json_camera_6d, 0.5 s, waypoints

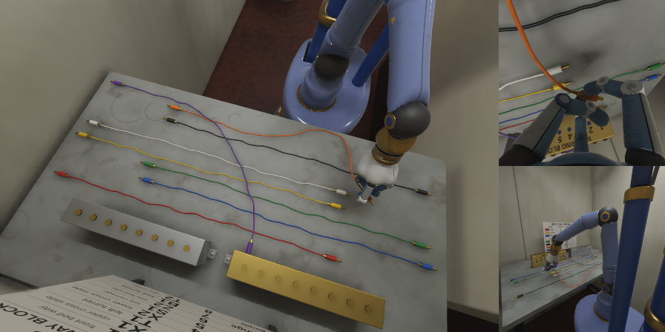R 315 78 630, 2 67 74, 49 64 -59, 20, tips 0 29 101, 13 4 130, -11 4 130. Base. Camera 676, 2 -35 -94
{"arm": {"position": [0.315, 0.078, 0.630], "rotation": [0.872, -0.376, 0.313, 0.488, 0.639, -0.595], "gripper": 0.020, "thumb": [0.000, 0.029, 0.101], "index": [0.013, 0.004, 0.130], "middle": [-0.011, 0.004, 0.130]}, "base": [0.000, 0.000, 0.000]}

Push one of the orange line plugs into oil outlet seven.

{"arm": {"position": [0.127, 0.136, 0.606], "rotation": [0.955, 0.183, 0.235, 0.002, 0.785, -0.620], "gripper": 0.005, "thumb": [0.000, 0.028, 0.101], "index": [0.006, 0.003, 0.126], "middle": [-0.003, 0.002, 0.125]}, "base": [0.000, 0.000, 0.000]}
